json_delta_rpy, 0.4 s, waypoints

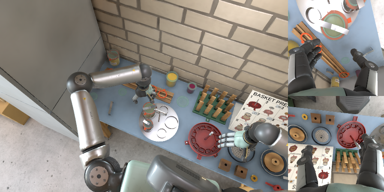R 351 -291 267, -1 0 -100, 0 100 0, 126, tips 0 -75 145, 23 74 147, 0 74 147, -23 74 147. L 533 205 147, -1 0 -100, -66 75 1, 81, tips 0 50 145, 23 -49 146, 0 -49 147, -23 -48 147. Base. Camera 50 68 1291, 40 11 -91, 24 -97 -1

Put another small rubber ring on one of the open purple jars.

{"right": {"position": {"x": 0.0, "y": -0.3, "z": -0.1}}, "left": {"position": {"x": 90.3, "y": -16.3, "z": -21.1}, "rotation": {"roll": 0.2, "pitch": -0.4, "yaw": 26.2}, "grip": 0.65, "thumb": {"thumb_x": 0.0, "thumb_y": 0.6, "thumb_z": -0.1}, "index": {"index_x": 0.0, "index_y": -0.2, "index_z": 0.0}, "middle": {"middle_x": 0.0, "middle_y": -0.2, "middle_z": 0.0}, "ring": {"ring_x": 0.0, "ring_y": 0.8, "ring_z": -0.3}}}
